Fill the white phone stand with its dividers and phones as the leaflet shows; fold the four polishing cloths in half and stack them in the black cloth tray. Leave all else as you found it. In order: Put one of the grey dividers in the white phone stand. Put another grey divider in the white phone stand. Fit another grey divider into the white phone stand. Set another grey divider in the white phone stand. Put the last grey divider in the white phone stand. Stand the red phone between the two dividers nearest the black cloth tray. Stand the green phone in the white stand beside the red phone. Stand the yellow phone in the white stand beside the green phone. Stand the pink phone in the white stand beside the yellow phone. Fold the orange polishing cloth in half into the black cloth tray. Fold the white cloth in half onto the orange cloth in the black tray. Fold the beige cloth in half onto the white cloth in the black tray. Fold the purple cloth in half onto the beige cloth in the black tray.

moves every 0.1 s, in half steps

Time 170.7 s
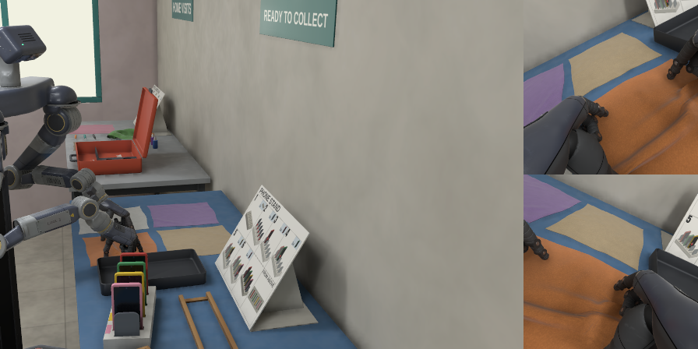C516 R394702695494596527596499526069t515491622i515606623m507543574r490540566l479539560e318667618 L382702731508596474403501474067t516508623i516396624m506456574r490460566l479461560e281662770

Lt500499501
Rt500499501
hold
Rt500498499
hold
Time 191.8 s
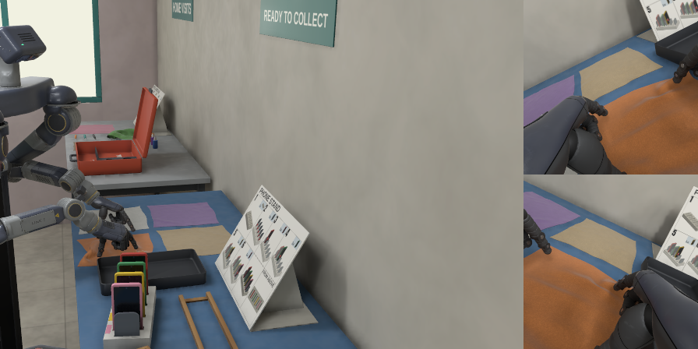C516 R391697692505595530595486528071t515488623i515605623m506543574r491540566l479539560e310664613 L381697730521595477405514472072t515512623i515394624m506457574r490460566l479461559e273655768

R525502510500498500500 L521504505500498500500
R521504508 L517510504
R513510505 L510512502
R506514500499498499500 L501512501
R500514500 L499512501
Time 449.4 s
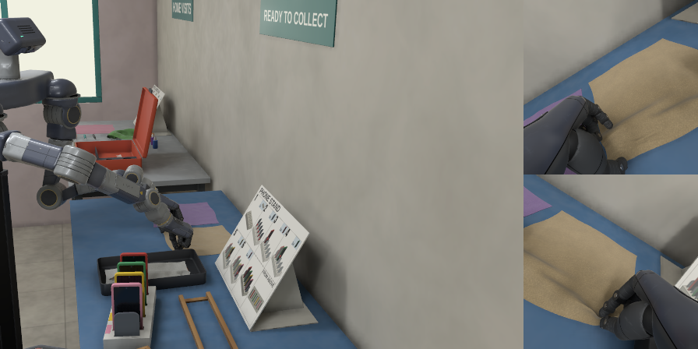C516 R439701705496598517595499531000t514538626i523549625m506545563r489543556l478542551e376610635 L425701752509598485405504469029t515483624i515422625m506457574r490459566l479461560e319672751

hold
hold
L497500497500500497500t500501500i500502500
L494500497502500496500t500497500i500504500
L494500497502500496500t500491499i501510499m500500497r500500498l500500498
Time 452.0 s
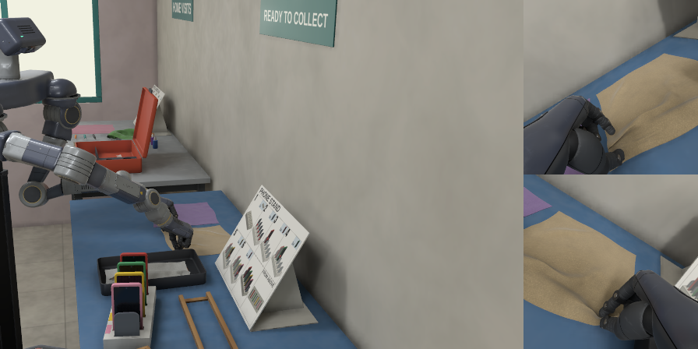C516 R439701705496598517595499531000t514538626i523549625m506545563r489543556l478542551e376610635 L423698752529595491408526470014t515473624i515433625m507456570r490459564l479461557e308667737

L508502503503500489500i500497500m500500502r500500502l501501503
L504504502503500492500t500502500m500500502r500500501
L500508500m500500502r500500501
L500508500m500500502l500499501
L500506500t500502500i500499500
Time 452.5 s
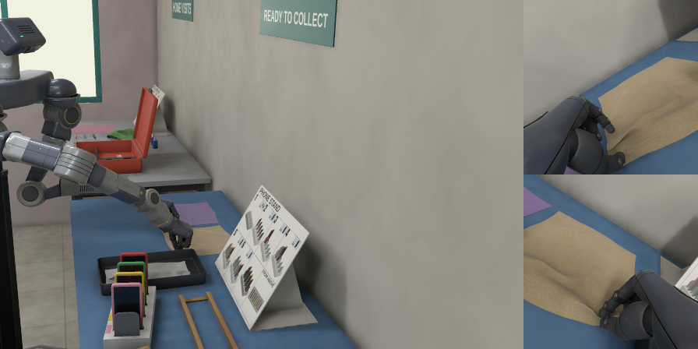C516 R439701705496598517595499531000t514538626i523549625m506545563r489543556l478542551e376610635 L424700752534594492409531471018t515476624i515430625m507456573r490460566l479461560e307666736

L497506500m500500502
L496506498500500503500t500503500i500498500
L493504498498500507500t500505500e505498493
L492504497497500508500t500508501i500497500
L489504497497500508500t499509501
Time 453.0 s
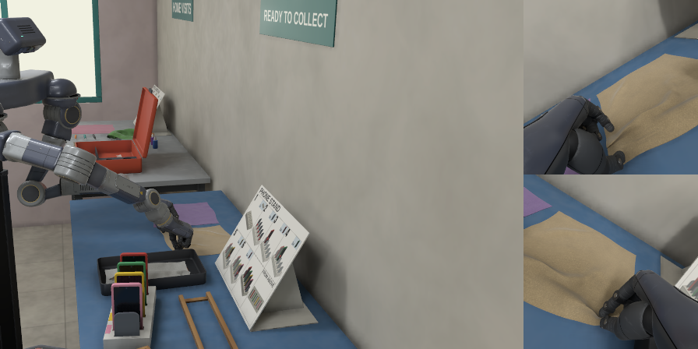C516 R439701705496598517595499531000t514538626i523549625m506545563r489543556l478542551e376610635 L423700752530595491408526470019t516475624i515427625m507456574r490460566l479461560e307666735

L487502495498500510500t499511501i499497500
L487502495497500508500t499512501
L487504495497500506500t499512501
L487504495498500504500t499511501i500499500
L486504497500500506500
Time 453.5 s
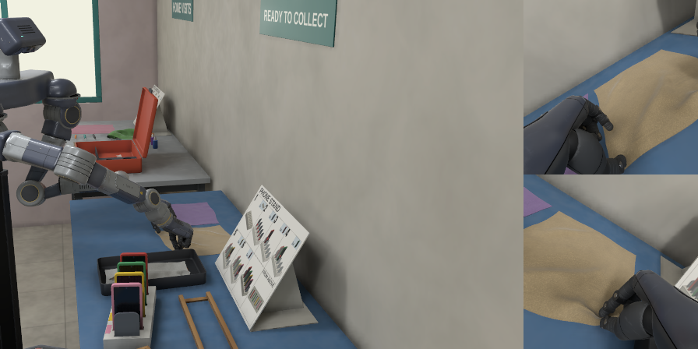C516 R439701705496598517595499531000t514538626i523549625m506545563r489543556l478542551e376610635 L420700751525596489407521470026t515481624i515425625m507456574r490460566l479461560e307665735

L486506497t499511501
L489506497t499510500
L492506497
Lt499511500
hold
hold
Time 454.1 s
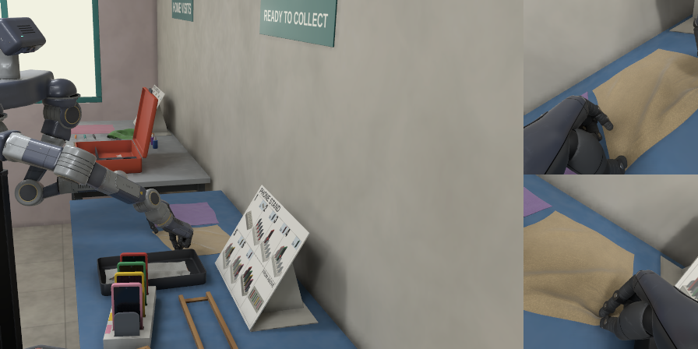C516 R439701705496598517595499531000t514538626i523549625m506545563r489543556l478542551e376610635 L418700750524597490407520470027t516482624i515424625m507456574r490460566l479461560e306665734

L497500497t498511501
L497496497499502501500
L496494496497500506500
L493496493497500511500t499504500
L493498493495500515500t500495500
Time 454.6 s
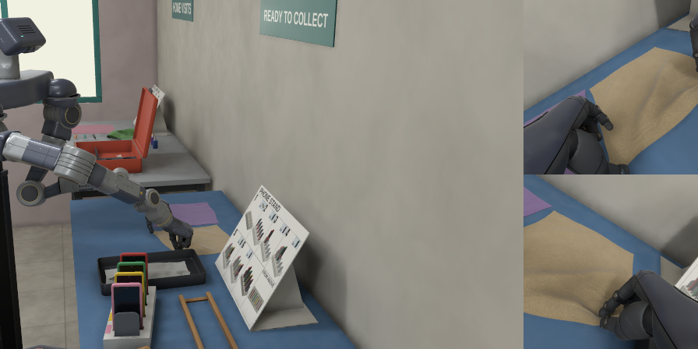C516 R439701705496598517595499531000t514538626i523549625m506545563r489543556l478542551e376610635 L417699749518598487406513470037t514492625i515424625m507456574r490460566l479461560e307665735

L495500494493500520500t501491499
L496504496493500520500
L497506497495500515500
L497506500t500498500
L497506500500500503500
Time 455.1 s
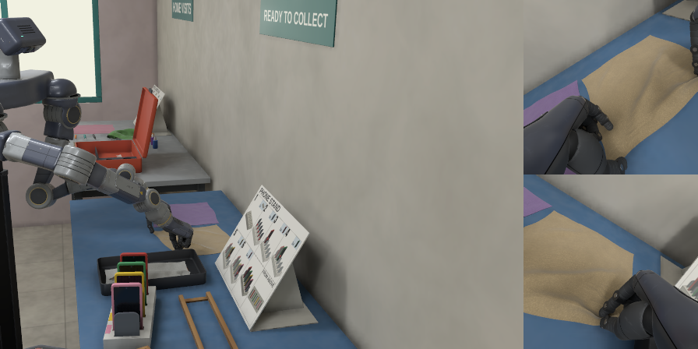C516 R439701705496598517595499531000t514538626i523549625m506545563r489543556l478542551e376610635 L416700748505598483405500469028t515483624i515424625m507456574r490460566l479461560e313669740

L499506499
L500506500
hold
L500502500
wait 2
L500504500i500501500
L503504500t500495499i500505499m500501499r500500499l500500499
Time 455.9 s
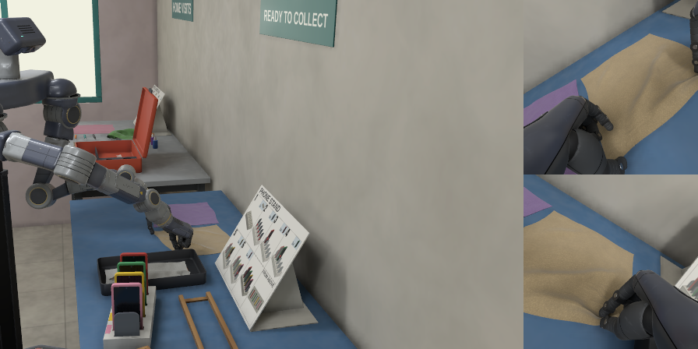C516 R439701705496598517595499531000t514538626i523549625m506545563r489543556l478542551e376610635 L416701748505598484405500469027t515482624i515425625m507456574r490460566l479461560e313669740

L504504502t500497500i500503500m500501500
L504502502t500497500
L504502502t500493499i501507499m500500498r500500498l500500499
L504502502t501487498i502512498m500500497r500500497l501500497
L504502502t501486497i502513497m500500497r500500497
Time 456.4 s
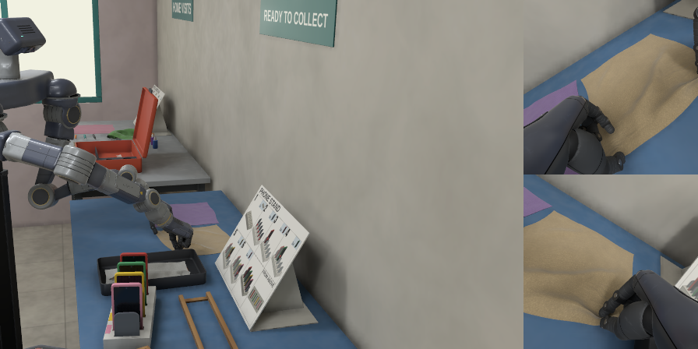C516 R439701705496598517595499531000t514538626i523549625m506545563r489543556l478542551e376610635 L417702748505598483405500469014t515474623i516433624m507457572r490460564l479461558e314670742

L504502502t501490498i501511498m500500497r500500497l501499497
L504500502t500493498i500507498m500500497r500500497
L504500502t500495499i500506499m500500497r500500497l500500498
L504500502t500496499m500500497r500500497l500500498
L504500502t500496500i501504500m500500497l500500498
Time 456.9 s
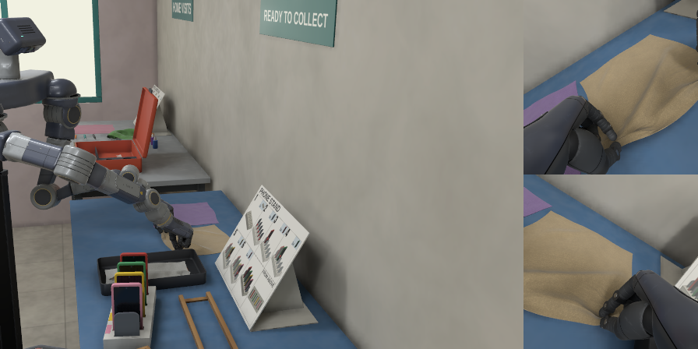C516 R439701705496598517595499531000t514538626i523549625m506545563r489543556l478542551e376610635 L419702749505599483405499469000t516462621i517445622m507457567r490460559l479460554e316671744

L504500502t500496499i501504499m500500497r500499498l500499498
L506500503t500495499i500504499l500499498
Lt500494499i500505499m500499498r499499498
L504500502r499499499l500499499
Lt500494499i501505499m500499499
